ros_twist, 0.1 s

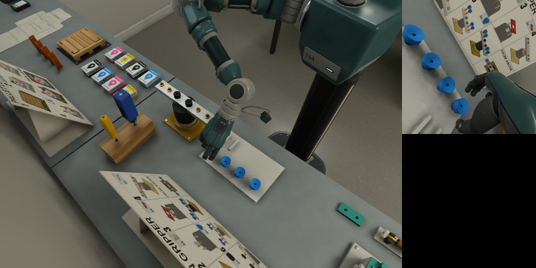R 491 -19 60, 12 -24 -96, 89 46 -1, 55, tips 15 10 124, 23 80 125, 6 81 125, -10 40 66, -21 39 60. Base. Camera 731 334 765, -28 -50 -82, -83 56 -6

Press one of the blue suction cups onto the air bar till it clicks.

twist: {linear: {x: 0.000, y: -0.006, z: -0.016}, angular: {x: 0.00, y: 0.00, z: 0.00}}
gripper: {position: 0.048}
thumb: {thumb_x: 0.010, thumb_y: 0.100, thumb_z: 0.000}
index: {index_x: 0.000, index_y: -0.054, index_z: -0.002}
middle: {middle_x: 0.000, middle_y: -0.052, middle_z: -0.011}
ring: {ring_x: 0.000, ring_y: 0.000, ring_z: 0.000}
little: {little_x: 0.000, little_y: 0.000, little_z: 0.000}
cmd_vel: {linear: {x: 0.000, y: 0.000}, angular: {z: 0.00}}
